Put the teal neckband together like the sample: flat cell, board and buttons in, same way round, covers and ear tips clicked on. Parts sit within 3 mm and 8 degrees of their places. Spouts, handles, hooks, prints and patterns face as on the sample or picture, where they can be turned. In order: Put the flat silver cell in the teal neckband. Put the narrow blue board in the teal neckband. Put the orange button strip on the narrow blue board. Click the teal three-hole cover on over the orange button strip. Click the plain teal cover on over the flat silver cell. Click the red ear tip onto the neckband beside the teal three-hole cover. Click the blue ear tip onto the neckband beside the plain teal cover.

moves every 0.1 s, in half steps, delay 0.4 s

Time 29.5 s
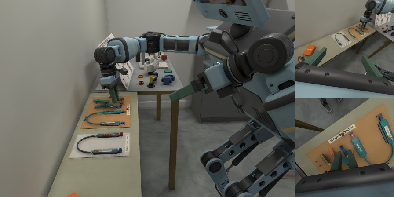C523 R462617507516599496482499402019e502560570 L524558396436559549566510575110e602584343

hold
hold
hold
R501512503499502497500
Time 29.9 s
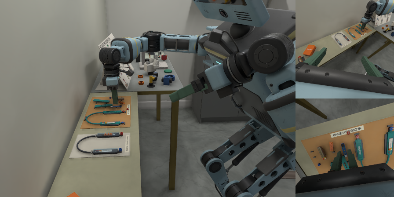C523 R462618507505600500509499400019e503559571 L524558396436559549566510574110e602584343

R501524503
R501526503501502498500
R500520500
R500510500
hold
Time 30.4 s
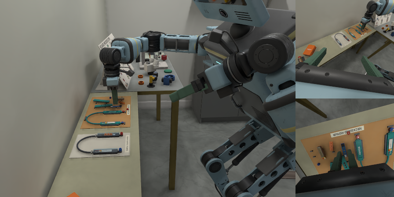C523 R462619508506600499509499400019e503559571 L524558396436559549566510574110e602584343

hold
R500500500500500500492
hold
R500500500500500500493
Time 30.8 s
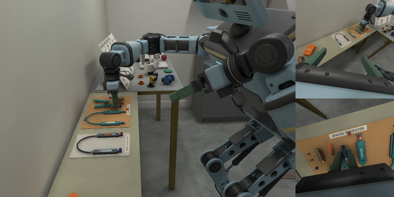C523 R462623508506600500508499400019e503561571 L524558396436559549566510575110e602584343

R500500500500500500495
hold
R501504503500500500497
hold
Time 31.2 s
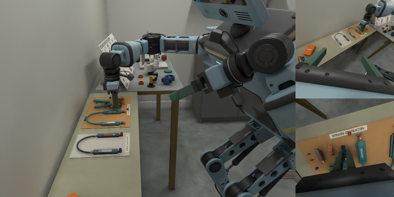C523 R462623508506600500508499400011e503561571 L524558396436559549566510574110e602584343

hold
hold
hold
R499504502502500501515
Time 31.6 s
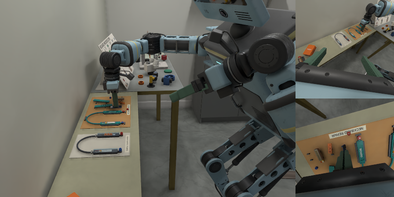C523 R462622507506600499509498400001e503561571 L524558396436559549566510575110e602584343

R500504500503500503500
R499504497502500505500
R501500492502498505500
R500498494
R499498497501500503500
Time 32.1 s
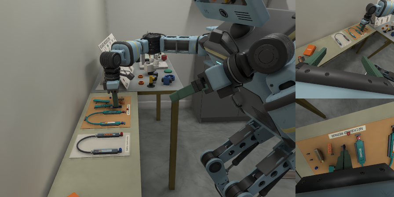C523 R462622507505600499509498400001e503561571 L524558396436559549566510575110e602584343

hold
R500500500
R500498500
R500486500499504497500e500488500
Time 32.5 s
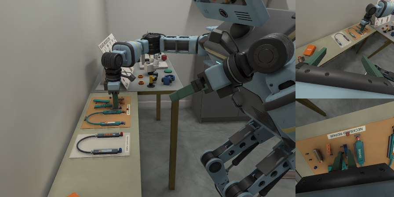C523 R462623506502600501510500400016e503561571 L524558396436559549566510574110e602584343

R501474498500510496540
R501474498499526487540
R501482496498544478538
R500490496495552474500
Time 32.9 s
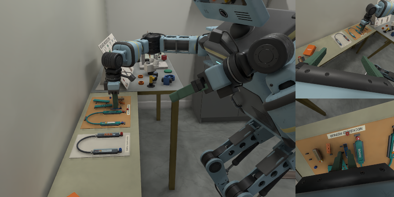C523 R462622506502600501509500400016e503561571 L524558396436559549566510575110e602584343

R500494496493556474500
R501496496491558475500e498508499
R501498496488558476500
R499498497484556476500
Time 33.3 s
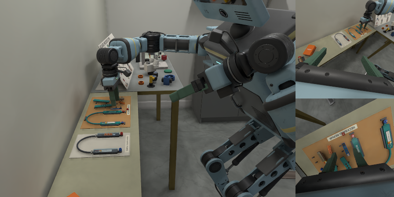C523 R462617506513599498485500401058e502559569 L524558396436559549566510575110e602584343

R500500496481556477500
R500502496480556481500
R501500496479556483500e524514553
R501500496476558484500
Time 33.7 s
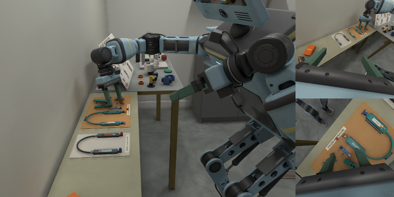C523 R462617505527594481445500417060e502561569 L524558396436559549566510574110e602585343

R500500496475558488500
R499500497476554490500
R501500498477550493500
R501504498482536497500
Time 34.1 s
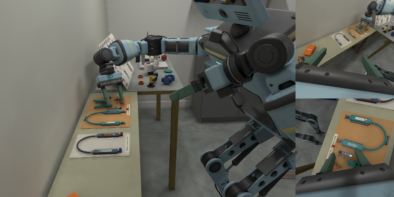C523 R462617504526586455415499448060e506565577 L524558396436559549566510574110e602585343

R501508498487522499500
R499506497494510500500
R500502500
R500498500500500500500
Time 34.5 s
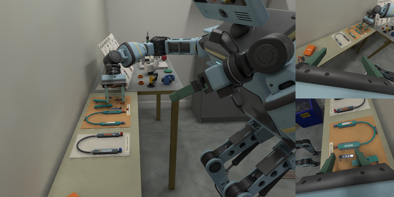C523 R462617503510575434401499485060e513569590 L524558396436559549566510574110e602585343

hold
R500502500
R500510500
R500520500
R500522500
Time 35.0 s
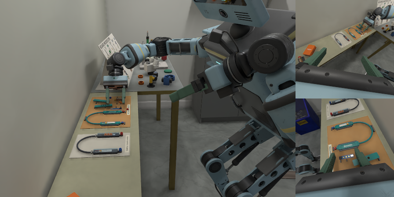C523 R462618503505572431400499492060e516571594 L524558396436559549566510574110e602585343

R500520500
hold
hold
R500500500500502500495
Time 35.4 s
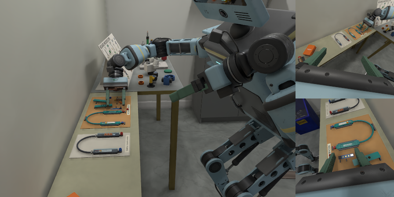C523 R462620503505572431400499491060e516572593 L524558396436559549566510574110e602584343

hold
R499500502500500500495
hold
R500500500500500500495
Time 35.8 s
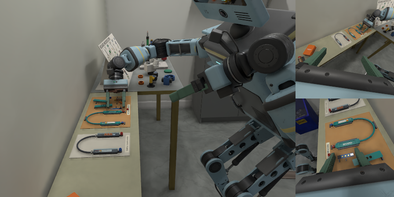C523 R462622503505572431400499492060e516573593 L524558396436559549566510575110e602584343

hold
R500502500500500500495
hold
R500502500500500500495
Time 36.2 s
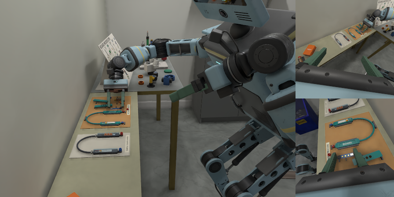C523 R462622503505572431400499492048e516573593 L524558396436559549566510575110e602584343

hold
R500502500502500501495
hold
R500502500500500500495
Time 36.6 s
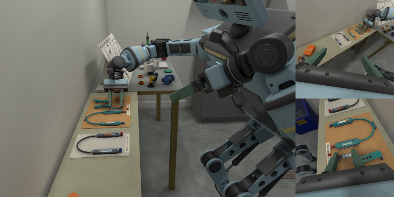C523 R462622503505572431400499492036e516573593 L524558396436559549566510575110e602584343

hold
R498502499500500500495
hold
R500502500500500500495
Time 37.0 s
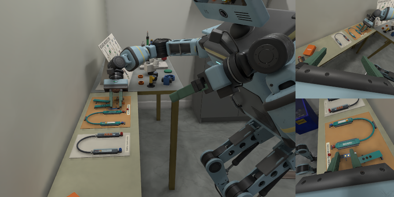C523 R462622503505572431400499492026e516572593 L524558396436559549566510575110e602584343

R500500500
R500500500500500500495
hold
R500500500500500500497
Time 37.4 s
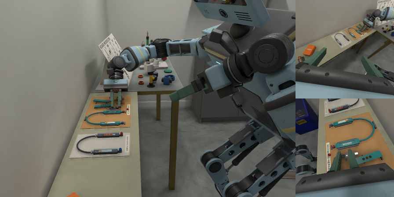C523 R462622503505572431400499492016e516573593 L524558396436559549566510574110e602584343

hold
R500500500500500500497
hold
R498494499500500500509
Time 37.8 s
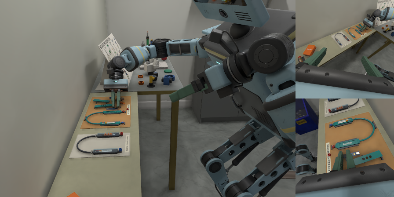C523 R462622503505572431400499492006e516573593 L524558396436559549566510574110e602585343

R498482499
R494476500504500500540
R486484499513500501540
R479494498518500503539
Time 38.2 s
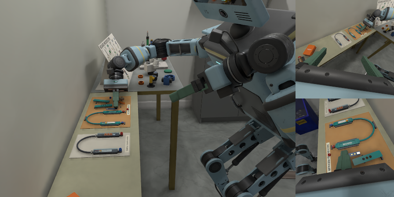C523 R462622503505572431400499492000e516573593 L524558396436559549566510574110e602584343

R480496496516500502500
R486498499511500500500
hold
hold
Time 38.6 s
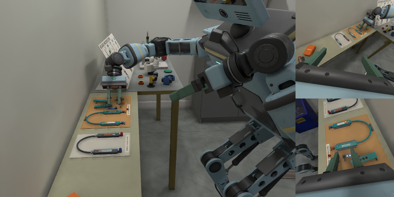C523 R460618503504576435400499492043e515570592 L524558396436559549566510575110e602584343

hold
R498508499
R498518499502500501500
R498520499
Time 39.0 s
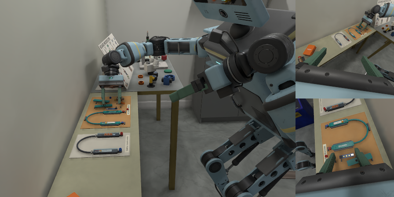C523 R457618503504580440400499492061e512569588 L524558396436559549566510574110e602584343

R498518499
R500516500
R500512500
R500506500
hold
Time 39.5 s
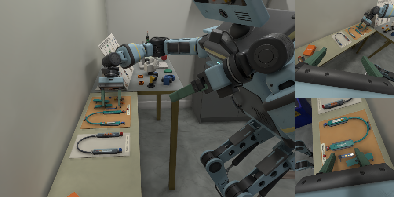C523 R457621503504581441400499492061e512570588 L524558396436559549566510575110e602584343

hold
R501502498
R501504498
hold
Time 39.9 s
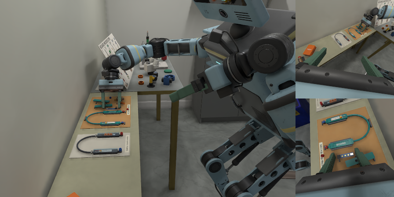C523 R457623503504581441400499492061e512571587 L524558396436559549566510574110e602584343

hold
R501504498501500498496
hold
R498502499500500500496
hold
R501502498500500500496
hold
R500502500500500500496
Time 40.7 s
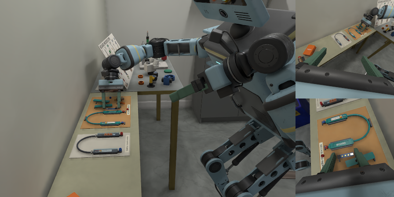C523 R457623503505581441400500492054e511571587 L524558396436559549566510574110e602585343

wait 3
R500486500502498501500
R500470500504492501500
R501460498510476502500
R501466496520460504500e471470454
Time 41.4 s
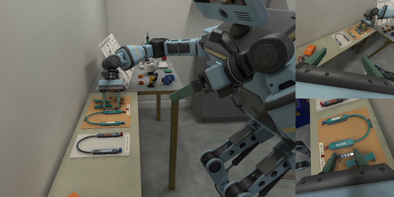C523 R457623502505581441400500492052e511571587 L524558396436559549566510575110e602584343

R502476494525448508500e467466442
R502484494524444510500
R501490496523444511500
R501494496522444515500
